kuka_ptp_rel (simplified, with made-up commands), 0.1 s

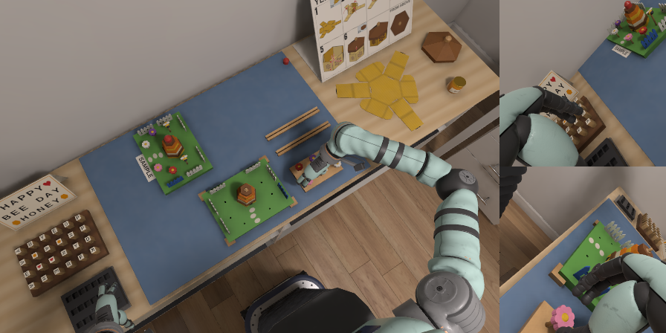R joints 47 64 -43 95 128 -81 -39, 468 -240 77, -1 0 -100, 0 100 0, 34, tips 13 16 104, 20 63 106, 6 63 105. L joints 17 122 -12 130 97 -49 65, 418 353 251, 0 0 -100, -100 0 0, 81, tips 13 10 103, 18 -89 104, 3 -89 105. Torso joints 243. Base. Camera 304 80 1098, 27 -17 -95, -52 -85 0

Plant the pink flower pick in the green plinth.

R: PTP_REL {A1 -0.51, A2 -0.60, A3 -0.10, A4 -0.66, A5 -0.58, A6 0.34, A7 -0.77}
R: GRIP(34.4)
